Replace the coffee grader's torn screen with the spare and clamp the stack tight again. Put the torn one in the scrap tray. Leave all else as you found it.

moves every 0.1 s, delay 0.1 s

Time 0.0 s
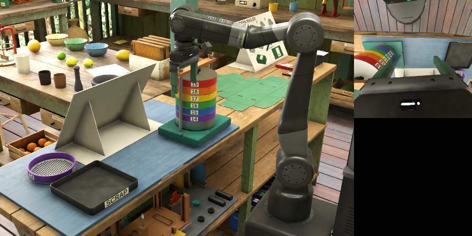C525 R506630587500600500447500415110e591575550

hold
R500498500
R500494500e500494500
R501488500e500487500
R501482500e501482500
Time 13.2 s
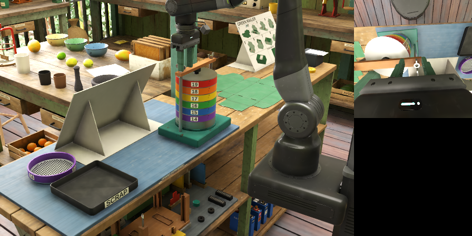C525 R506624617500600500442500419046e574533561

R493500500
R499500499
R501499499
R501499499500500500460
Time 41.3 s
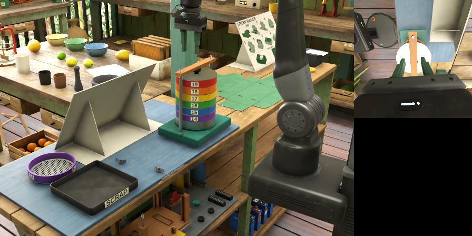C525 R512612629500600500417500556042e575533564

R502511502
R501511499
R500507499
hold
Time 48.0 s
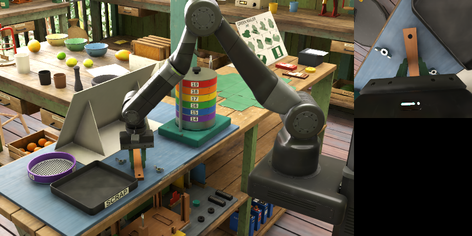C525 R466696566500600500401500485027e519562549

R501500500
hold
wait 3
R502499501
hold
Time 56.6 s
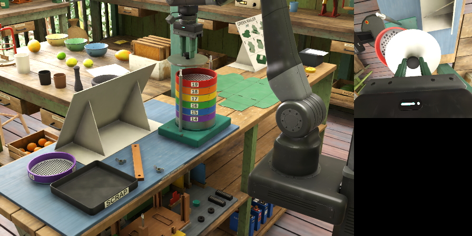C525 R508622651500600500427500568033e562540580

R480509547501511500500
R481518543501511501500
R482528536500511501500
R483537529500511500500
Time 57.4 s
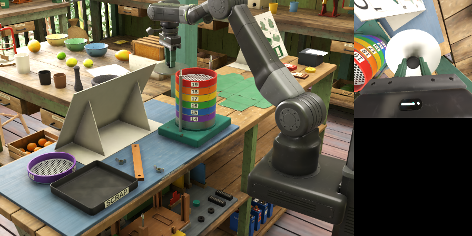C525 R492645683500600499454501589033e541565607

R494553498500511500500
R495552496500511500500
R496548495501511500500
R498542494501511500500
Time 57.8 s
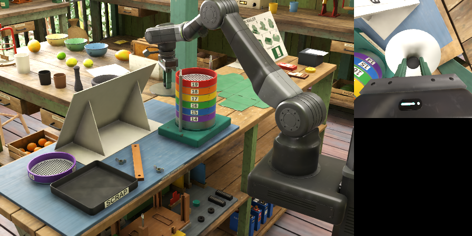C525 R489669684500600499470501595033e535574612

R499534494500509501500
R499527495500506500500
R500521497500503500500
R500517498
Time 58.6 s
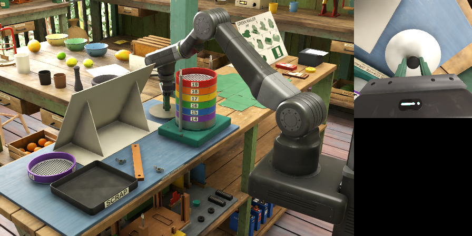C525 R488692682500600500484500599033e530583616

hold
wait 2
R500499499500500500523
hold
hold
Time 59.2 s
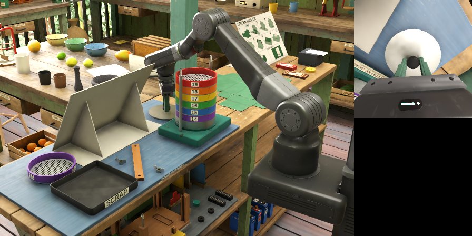C525 R488692681500600500484500599033e530583616

hold
hold
hold
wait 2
R502494501
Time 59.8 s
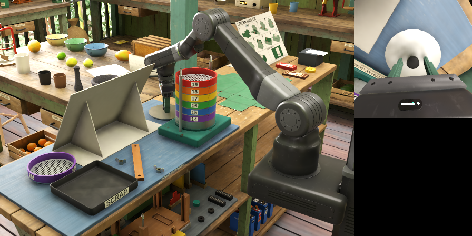C525 R488692681500600500484500599056e530583616

R503488502
R504482503
R505478503
R508469502500498500500
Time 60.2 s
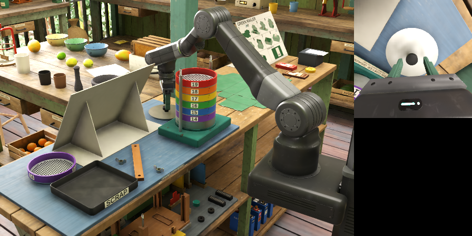C525 R489688683500600500484500599056e531581615

R512459501501495500469
R516452498500492500500
R518449496500490500500
R519448494500489500500
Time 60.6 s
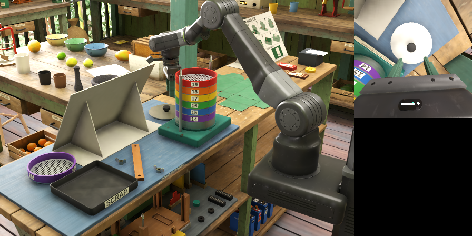C525 R494671683500600500477500597056e537572612

R520449491500489500500
R522451488500489499500
R523452484500489499500
R524456477499489500500
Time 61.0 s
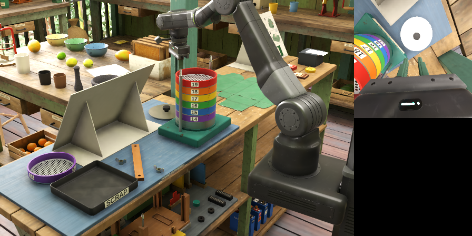C525 R503649680500600501461499592025e547559604

R525459472499488500500
R526465466500488500500
R526472460500489499500
R525478455500489499500
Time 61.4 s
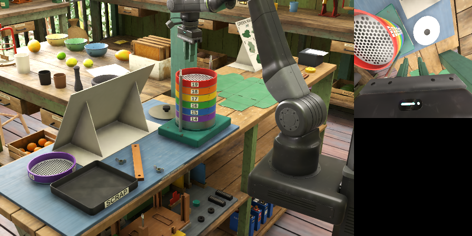C525 R514631668499600500445499583025e559545591

R524484452500489500500
R524489451500489500500
R523492451499489499500
R520495454499489499500
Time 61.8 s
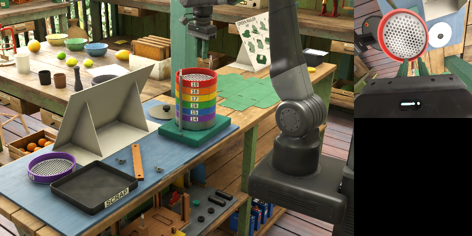C525 R525624648499600501431499573025e572535574

R518499459500489500500
R515502466500491500500
R512505474499494500500
R506509486499497500500
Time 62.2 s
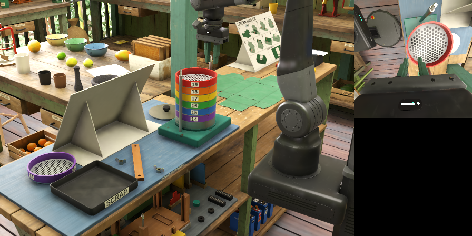C525 R533623630500600501421499561025e584531560

R502512495
R500510499
R500507500
hold
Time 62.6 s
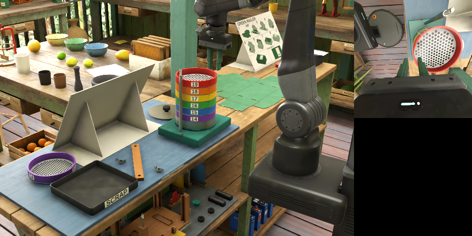C525 R534627626500600500419500559025e585531559

hold
hold
R500507500
R500514500
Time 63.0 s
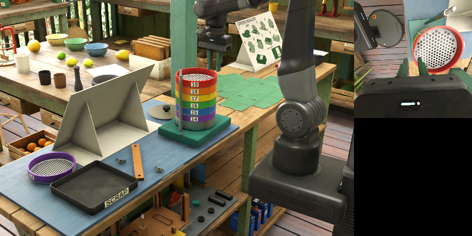C525 R534628626500600500419500559025e585531559

R500517500
R500517499
R500516499
R500515499
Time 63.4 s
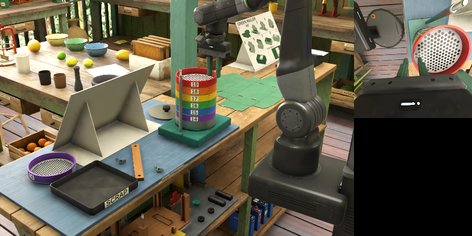C525 R534635627500600500419500559025e582531562

R500512500
R500507500
hold
R501500499
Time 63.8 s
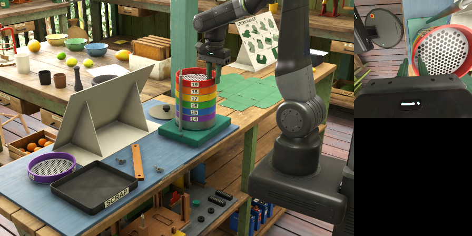C525 R534641627500600500419500559025e580532564

R501500499500500500475
hold
hold
hold
hold
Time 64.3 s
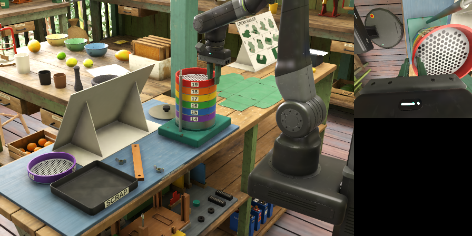C525 R534641627500600500419500559008e579532564

hold
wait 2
R500495499
R500491499
R500487500
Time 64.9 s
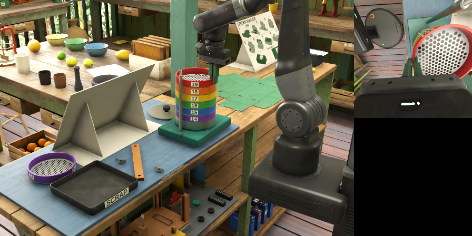C525 R534640627500600500419500559005e580532563

R502484498
R512483489
R522485477
R525487466
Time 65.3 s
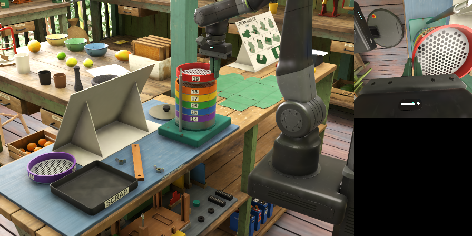C525 R536634625500600500419500559005e584531559

R522489459
R512493454
R502497452
R491501452
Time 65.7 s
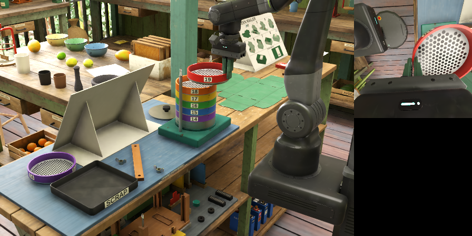C525 R545630607500600500419500559005e600530546

R482506454
R474513458
R470519463
R468526471
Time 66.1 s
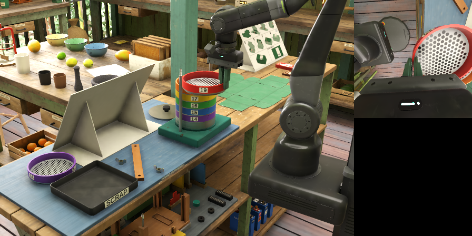C525 R538633587501600501419500559005e607530545

R467532477
R467538484
R469541489
R471543494
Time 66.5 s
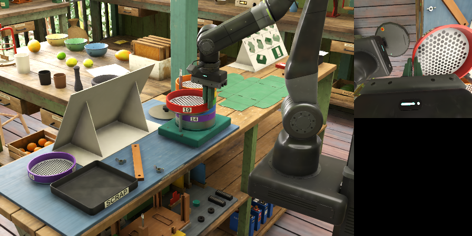C525 R524647577501600500419501559005e590530550

R474544498
R477544502
R479543504
R483541505
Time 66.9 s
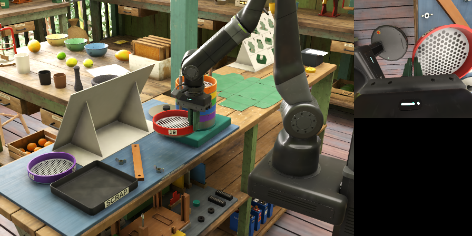C525 R513666575501600500419501559005e565534553

R487538505
R490533505
R494528504
R497522502
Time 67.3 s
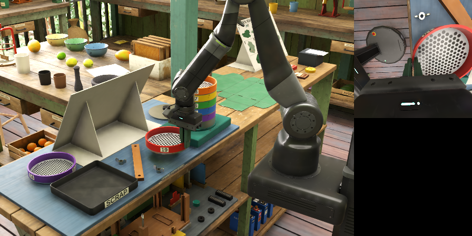C525 R506683577501600500419501559005e544543556

R500517501
R501511500
R501507500
R501503500
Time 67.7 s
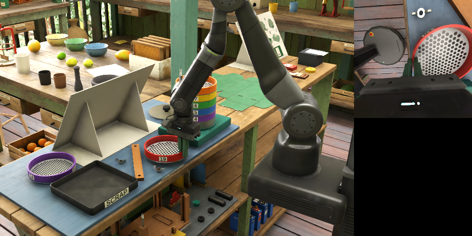C525 R505691578500600500419500559005e536548557

R501501500
hold
hold
hold
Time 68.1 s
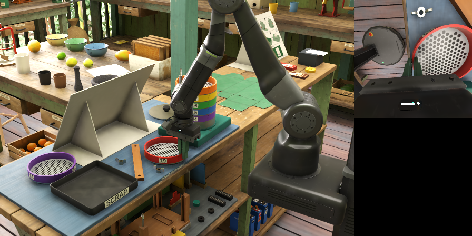C525 R505693578500600500419500559005e535549557

hold
hold
R502500501
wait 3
R501499500500500500520
hold
hold
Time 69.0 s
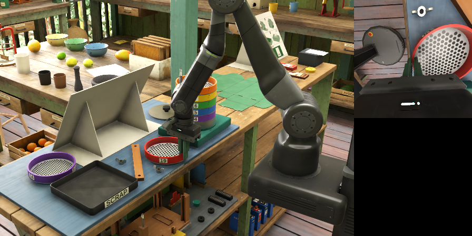C525 R506693578500600500419500559005e535549558

hold
hold
hold
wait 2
R501494500
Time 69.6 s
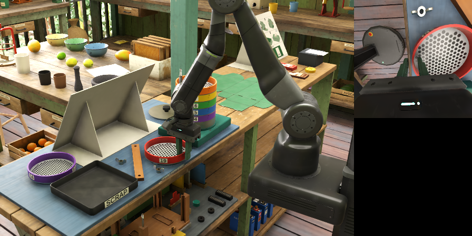C525 R506693578500600500419500559025e535549558

R501488500
R501482500
R501478501
R505472506
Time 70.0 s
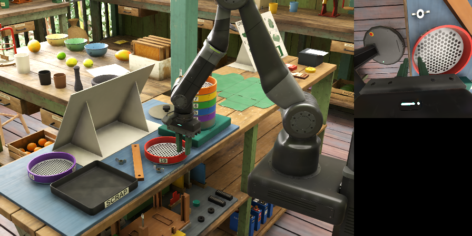C525 R506687578500600500419500559025e539546557

R510467512
R514464518
R516461522
R519459525
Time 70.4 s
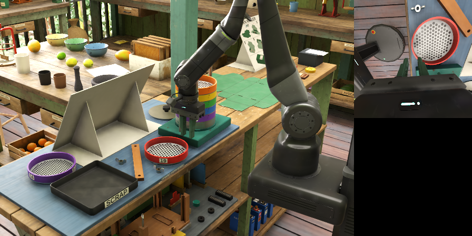C525 R510672584500600500419500559025e554538558

R520459528
R520460530
R521461531
R521462532
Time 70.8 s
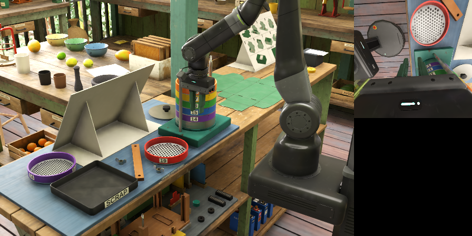C525 R519654597499600500419500559025e572533558

R520464533
R519467534
R518471534
R516476533
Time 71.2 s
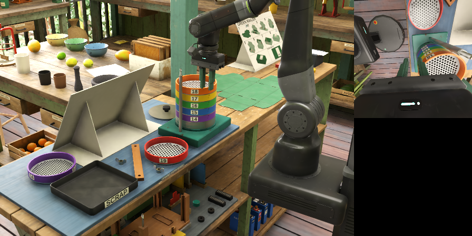C525 R528638612499600500419500559025e583531557

R515480532
R512487527
R509495521
R504504511
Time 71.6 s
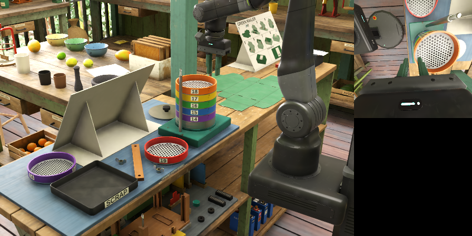C525 R534631625500600499419500559025e584531559

R501510503
R500510500
R500507499
hold
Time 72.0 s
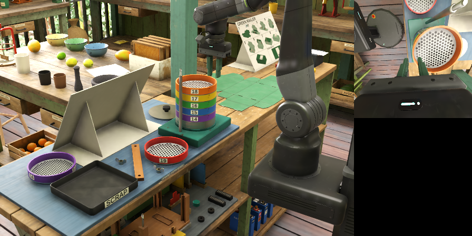C525 R534635627500600500419500559025e582531561

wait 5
R500500499
hold
hold
R502488501
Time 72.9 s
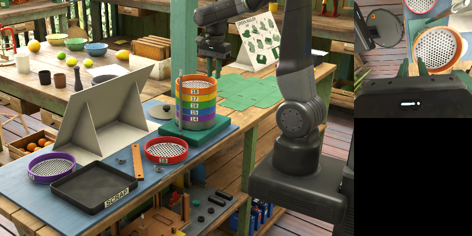C525 R534635626500600500419500559025e582531561

R504476503
R504470505
R504470505
R503475504
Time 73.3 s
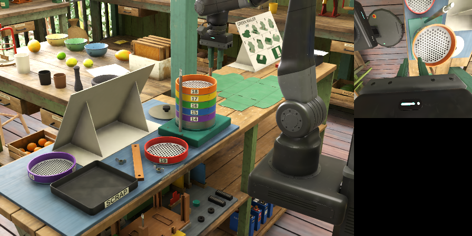C525 R535625628500600500419500559025e585531559

R502482502
R502489501
R501494501
hold
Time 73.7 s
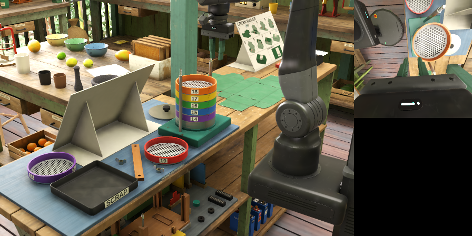C525 R536618629500600500419500559025e587530558

hold
hold
R499512497
R497526494
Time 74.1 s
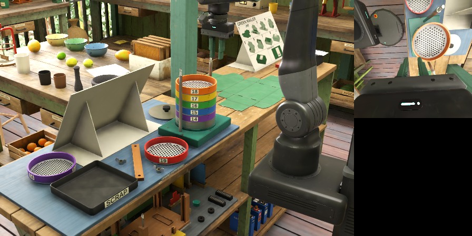C525 R536618629500600500419500559025e587530558

R496535494
R496539494
R497538495
R498534497
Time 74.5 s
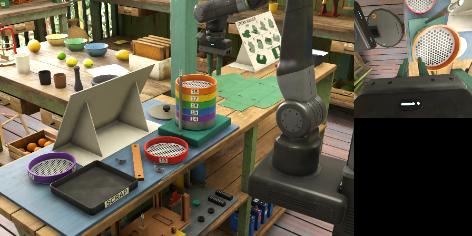C525 R534634627500600500419500559025e583531561

R499528498
R500522499
R501515499
R501509499
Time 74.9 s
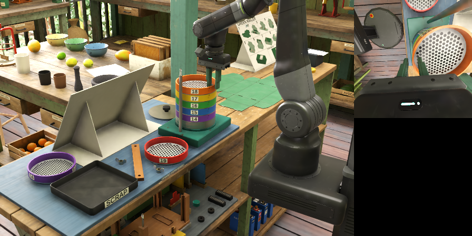C525 R534646627500600500419500559025e577533566

hold
R500500500
R500499500500500500476
hold
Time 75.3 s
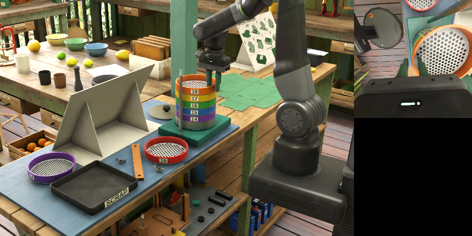C525 R534648627500600500419500559025e576533566

hold
hold
hold
hold
